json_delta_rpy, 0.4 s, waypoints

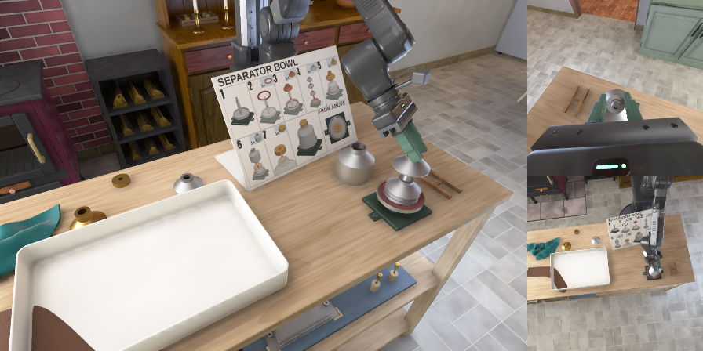R 770 -59 172, 64 30 -71, 43 -90 0, 31. Base. Camera 1106 -614 574, -68 36 -64, 47 88 0

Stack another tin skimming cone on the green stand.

{"arm": {"position": {"x": 0.3, "y": 0.0, "z": -35.9}, "grip": 0.23}, "base": {"forward": 0.4, "left": -0.8, "turn_left": 0.0}}
